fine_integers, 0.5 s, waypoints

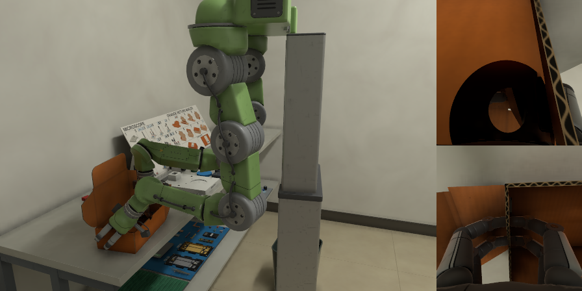R 437 -95 18, 1 0 -100, 2 100 0, 0, tips 18 -8 129, 18 7 129, -18 7 129, -18 -7 129. L 477 122 30, 67 -2 -74, 1 100 -2, 20, tips 18 18 128, 18 -18 128, -18 -11 124, -18 18 128. Base. Camera -129 992 596, 25 -94 -25, -97 -25 -2
43693,-9501,1751,297,31346,56,0,1847,-762,12890,1842,666,12906,-1842,744,12902,-1842,-733,12915,47734,12227,3032,63,24087,-265,2017,1782,1783,12835,1842,-1835,12786,-1842,-1144,12401,-1842,1760,12817,0,0,0

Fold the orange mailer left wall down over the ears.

43418,-9583,870,291,31401,24,33,1869,479,12069,1842,-1253,11557,-1842,-1271,11568,-1842,1270,11581,47694,12842,2334,176,24215,-102,190,1810,967,12367,1842,-262,12124,-1842,123,11727,-1842,-25,11879,-9,-8,7
